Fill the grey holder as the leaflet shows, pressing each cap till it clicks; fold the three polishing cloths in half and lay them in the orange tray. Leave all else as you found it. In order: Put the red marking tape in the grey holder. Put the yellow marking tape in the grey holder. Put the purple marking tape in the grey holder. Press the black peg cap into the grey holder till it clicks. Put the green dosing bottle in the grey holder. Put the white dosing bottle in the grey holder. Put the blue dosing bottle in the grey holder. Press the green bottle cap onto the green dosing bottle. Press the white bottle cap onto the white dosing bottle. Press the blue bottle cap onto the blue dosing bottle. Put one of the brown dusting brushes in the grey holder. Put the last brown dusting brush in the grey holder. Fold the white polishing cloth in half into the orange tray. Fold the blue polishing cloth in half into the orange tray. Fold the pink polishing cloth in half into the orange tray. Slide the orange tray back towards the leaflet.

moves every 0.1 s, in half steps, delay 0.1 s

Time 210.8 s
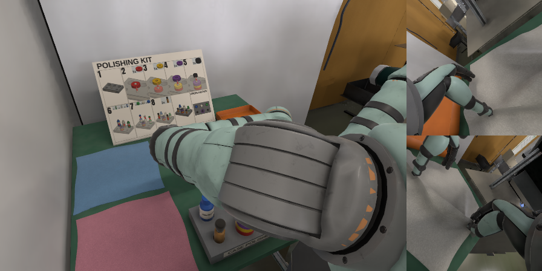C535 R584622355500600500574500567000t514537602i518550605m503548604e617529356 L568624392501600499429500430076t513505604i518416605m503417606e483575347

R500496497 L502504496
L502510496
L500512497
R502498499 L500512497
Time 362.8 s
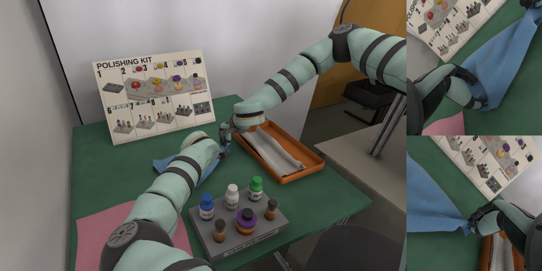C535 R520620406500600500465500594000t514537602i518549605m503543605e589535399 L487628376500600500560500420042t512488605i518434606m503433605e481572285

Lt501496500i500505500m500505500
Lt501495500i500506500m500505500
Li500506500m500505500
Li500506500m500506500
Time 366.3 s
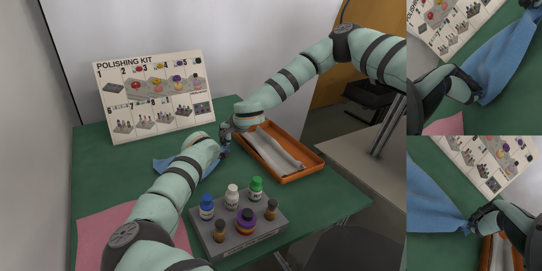C535 R520619406500600500465500594000t514537602i518549605m503543605e589534399 L487628376500600500560500420000t512471604i517462604m503456602e481572286

R502482499 L497474500e492482503
R503478498500498500500 L496468501500502500500e492478503
R503474498500498500500 L494464502500504500500
R504472499500496500500 L492460503500504500500
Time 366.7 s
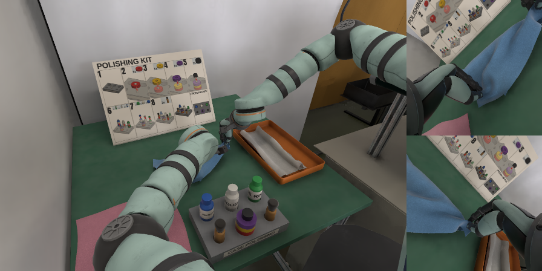C535 R520615407500600500464500593000t514537602i518549605m503543605e591531399 L485622377500600500558500419000t511471603i517462604m503456602e479568286

R503472500 L491458504
R500472500500498500500 L491458504500502500500
R502472499 L491462504500504500500
R502472499 L492464503
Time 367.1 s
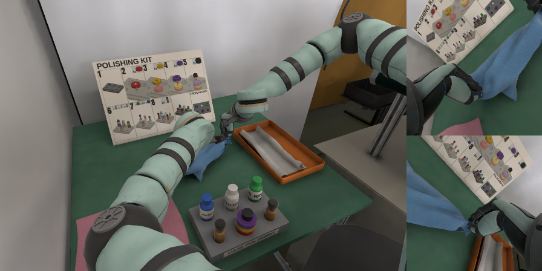C535 R520610407500600500462500592000t514537602i518549605m503543605e594528399 L483614378500600500557500418000t511471603i517462604m503456602e477564287

R502474499 L492466503502502499500
R502478499500498500500 L494470502
R500482497 L494474502500502500500
R500482497 L496478501
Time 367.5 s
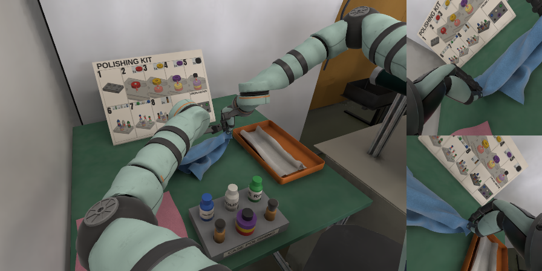C535 R521606408500600500461500592000t514537602i518549605m503543605e595526399 L482608380500600500556500417000t511471603i517462604m503456602e476561287

R500484497 L496482501
R500488497 L497486500
R502492499 L498490497
R502494499 L498492497
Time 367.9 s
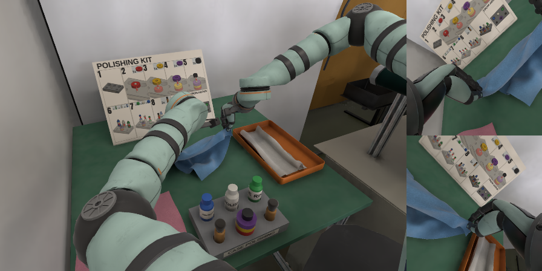C535 R521603408500600500461500592000t514537602i518549605m503543605e596524399 L481605380500600500555500417000t511471603i517462604m503456602e476559287

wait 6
L500496497
hold
hold
hold
hold
R499492496 L500492497
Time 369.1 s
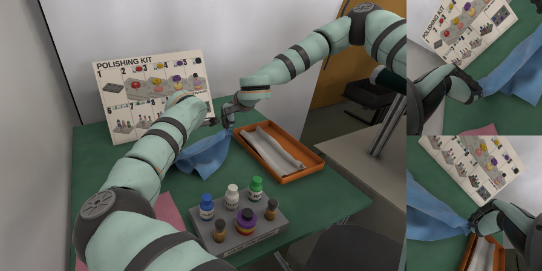C535 R521603408500600500461500592000t514537602i518549605m503543605e596524399 L481604380500600500555500417000t511471603i517462604m503456602e476559288

R499486496 L499488496
R499480496500498500500 L499480496
R498472494 L498472497
R498464494 L498462497
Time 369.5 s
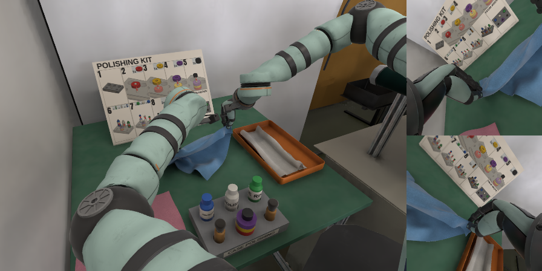C535 R520599407500600500460500592000t514537602i518549605m503543605e597522399 L480600380500600500555500417000t511471603i517462604m503456602e475557287

R499458491500498500500 L497454495
R499450491 L494446495e493468500
R496444491502498499500 L492442496
R494440487502496499500 L492440496
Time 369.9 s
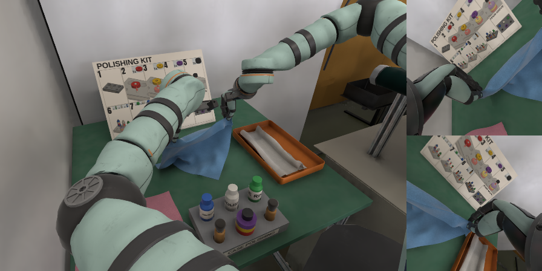C535 R520588406500600500458500591000t514537602i518549605m503543605e598517397 L479588380500600500555500417000t511471603i517462604m503456602e474551288

R494440487 L488438494500502500500
R491442484 L487438492500504500500
R489442481500502500500 L484440492498504501500
R484444477 L479442491500506503500
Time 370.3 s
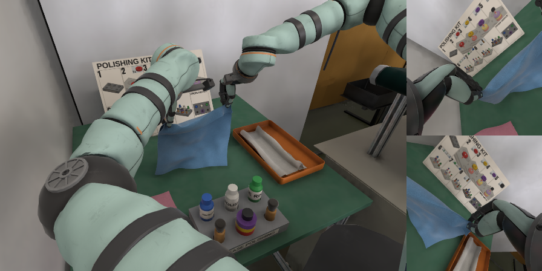C535 R517575403500600500458500591000t514537602i518549605m503543605e599511395 L475575379499600499553500415000t511470603i517462604m503456602e472544287

R482446474500502500500 L475446488501506502500
R477452467500504500500 L471452486500506500500
R472460461500506500500 L464460484498508501500
R467470457500510500500 L461470483500514503500
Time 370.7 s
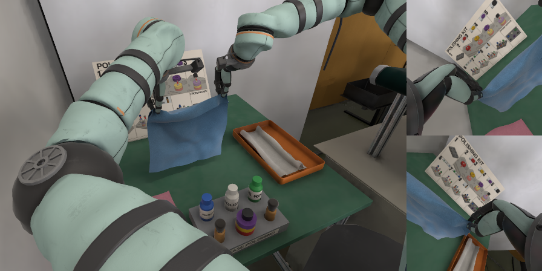C535 R513567397500600500461500592000t514537602i518549605m503543605e594505393 L469567377499600499548500412000t511470603i517462604m503456602e470539285

R465480454500516500500 L457480481501518502500
R464488452500518500500 L457488481501520502500
R463492450500516500500 L458492478501518502500
R464494449500516500500 L459496480501516502500
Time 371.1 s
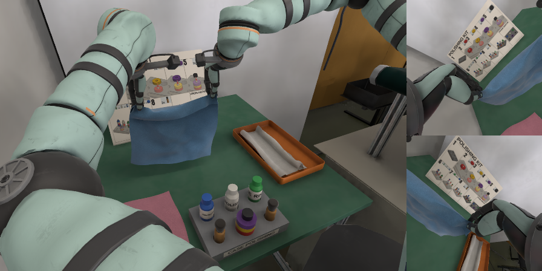C535 R503564385500600500474500597000t514537602i518549605m503543605e581502387 L458564373497600500534501406000t511470603i517462604m503456602e466540280

R466494451500516500500 L459496480500516503500m500501500
R465494454501514502500 L460494482500518503500
R465494454501514502500 L460494482501518502500
R468494454500514500500 L463494482501516502500
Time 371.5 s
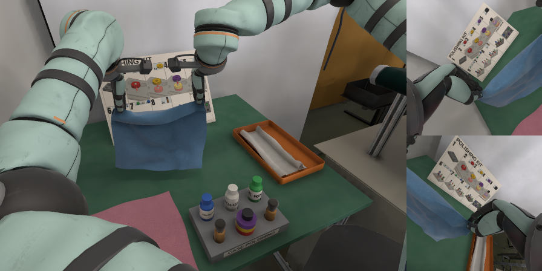C535 R495564375500600500486500599000t514537602i518549605m503543605e568501380 L449564369496600501521501402000t511470603i517462604m503456603e464541276

R469494456500512500500 L464494484501514502500
R472496461500512500500 L467496484501512502500
R476496466500510500500 L472494485501512502500
R480496472501508502500 L478494489498510501500
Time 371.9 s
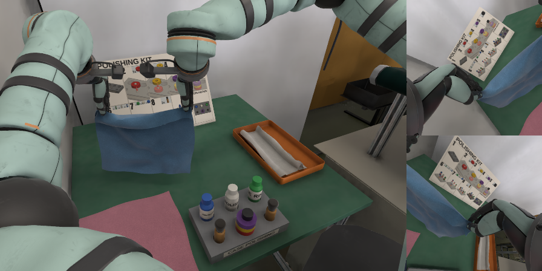C535 R489563367500600500494500600000t515537602i518549605m503543605e559501372 L441563366495600501511502401000t511470603i517462604m503456603e463541275

R484496477501508502500 L481496491498508501500
R489496481498506501500 L487496492501506502500
R491496484498504501500 L490496492501504502500
R495496489 L494496495500504500500
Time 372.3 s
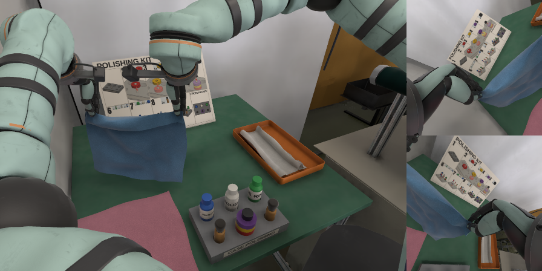C535 R486563363500600500499500600000t515537602i518549605m503543605e554502367 L438563365495600502506502400000t511470603i517462604m503456603e463541275

R498496494500502500500 L498496497
hold
hold
hold
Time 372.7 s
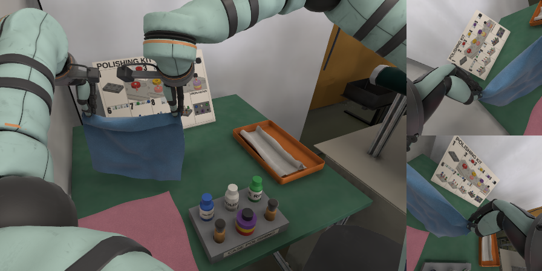C535 R485563362500600500499500600000t515537602i518549605m503543605e554502366 L437563364495600502506502400000t511470603i517462604m503456603e463541275

hold
L504496499
R506498501
L504496499
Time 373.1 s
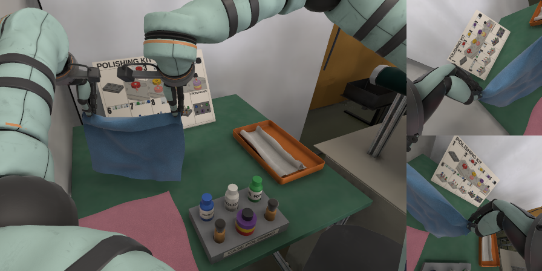C535 R486563362500600500499500600000t515537602i518549605m503543605e554502367 L437563365495600502506502400000t511470603i517462604m503456603e463541275

hold
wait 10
B500500498
B500500490
B500501480
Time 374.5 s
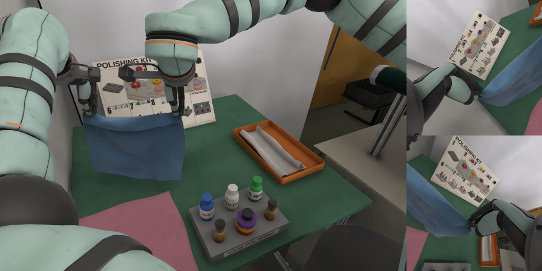C535 R486563363500600500500500600000t515537602i518549605m503543605e555502367 L438563365495600502505502400000t511470603i517462604m503456603e464541277

B501501470
B501501461
B501501453
B501501445
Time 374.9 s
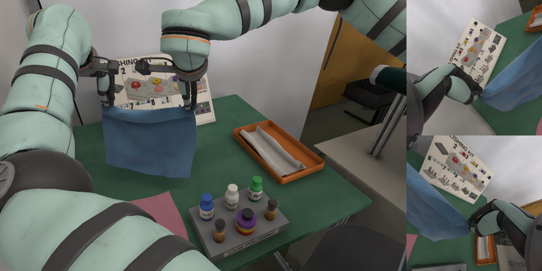C535 R498563374500600500512500599000t515537602i518549605m503543605e566502369 L450563382496600502493502400000t510470603i517462604m503456603e465541290

L506496498 B501502438
B501502432
B501502427
B501502424
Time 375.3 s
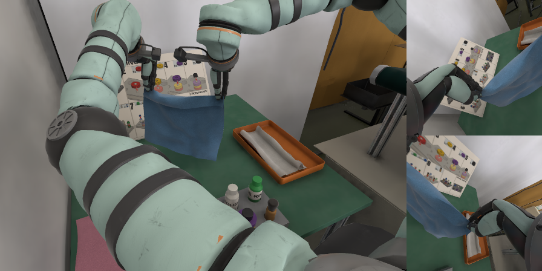C535 R517563387500600500530500595000t515538602i518549605m503543604e586502370 L472563403496600503475502403000t510470603i517462604m503456603e470541313

B502502423
L503496498501500502500 B502502421
B501502422
B501502424
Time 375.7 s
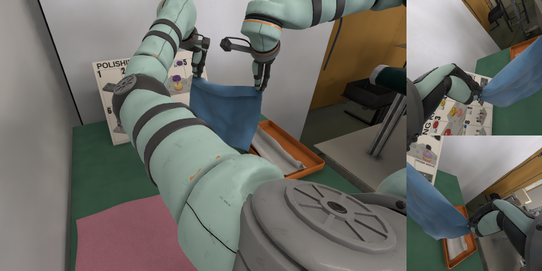C535 R546563399500600500552500586000t515538602i518549605m503543604e609502366 L506563426496600504453502412000t510470603i517463604m503456603e483541338

B501502427
B501501431
B501501437
B501502443
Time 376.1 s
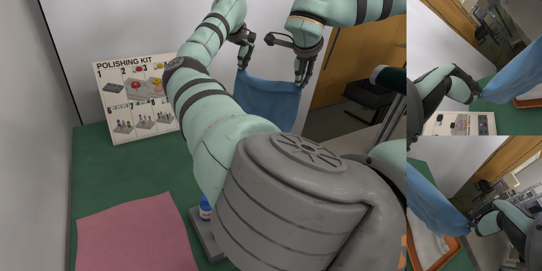C535 R577563403500600500571500570000t515538602i518549605m503543604e628502357 L545563439497600505433502426000t510469603i517463604m503455603e499541358

B501502451
B501501460
B501501468
B501501478
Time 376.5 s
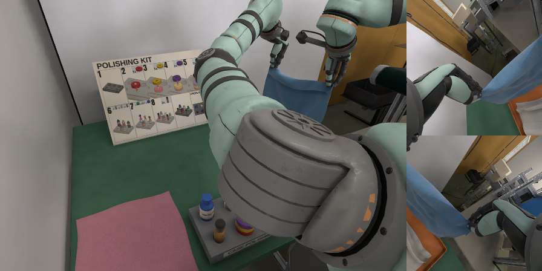C535 R594563402500600500580500561000t515538602i518549605m503543604e638502350 L567563442498600505424502435000t509469603i517463604m503455603e510541368

B500500488
hold
hold
hold
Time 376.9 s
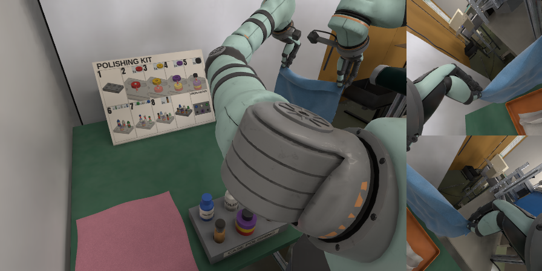C535 R597563402500600500581500559000t515538602i518549605m503543604e640502349 L570563442498600505422502437000t509469603i517463604m503455603e513541369

hold
hold
hold
hold
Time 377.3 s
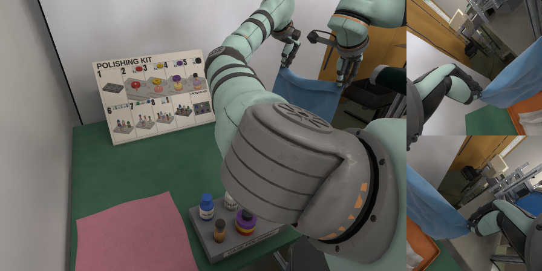C535 R596563402500600500581500559000t515538602i518549605m503543604e640502349 L570563442498600505422502437000t509469603i517463604m503455603e513541369

hold
hold
hold
hold
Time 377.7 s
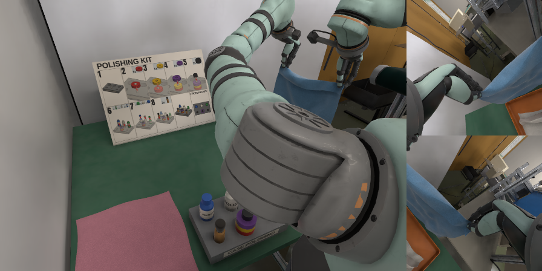C535 R596563402500600500581500559000t515538602i518549605m503543604e640502349 L570563442498600505422502437000t509469603i517463604m503455603e512541369

hold
hold
hold
hold
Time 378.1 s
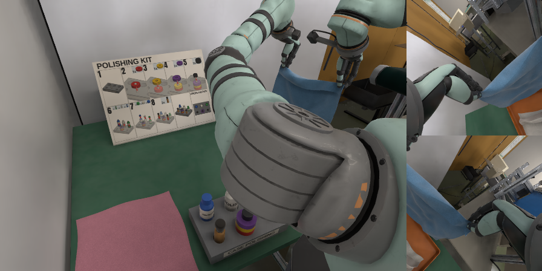C535 R596563402500600500581500559000t515538602i518549605m503543604e640502349 L570563442498600505422502437000t509469603i517463604m503455603e512541369

hold
hold
hold
hold
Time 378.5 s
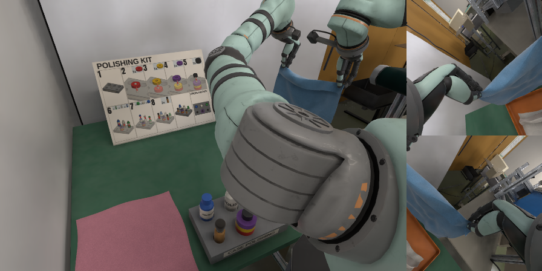C535 R596563402500600500581500559000t515538602i518549605m503543604e640502349 L570563442498600505422502437000t509469603i517463604m503455603e512541369

hold
hold
hold
hold
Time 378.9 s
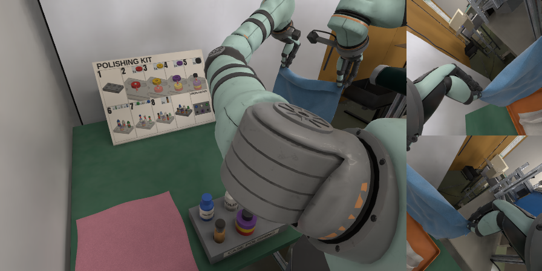C535 R596563402500600500581500559000t515538602i518549605m503543604e640502349 L570563442498600505422502437000t509469603i517463604m503455603e512541369

hold
hold
hold
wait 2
Re506518508
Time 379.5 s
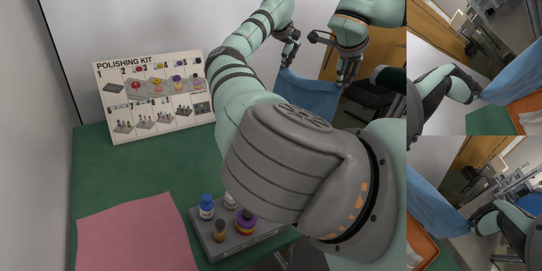C535 R596563402500600500581500559000t515538602i518549605m503543604e640502349 L570563442498600505422502437000t509469603i517463604m503455603e512541369

Re509528513
R499498496 L499498496
R495498493 L495498493
R488498489500502500500 L488498489500502500500
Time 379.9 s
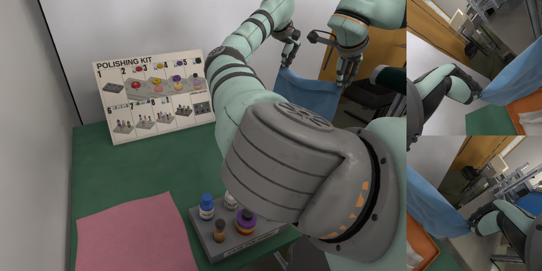C535 R596563402500600500581500559000t515538602i518549605m503543604e641505350 L570563442498600505422502437000t509469603i517463604m503455603e512541369

R478498486500504500500 L484496487500504500500
R471498484500504500500 L477498484500504500500
R466498480500504500500 L473498482500504500500
R460498474500506500500 L468498479500506500500
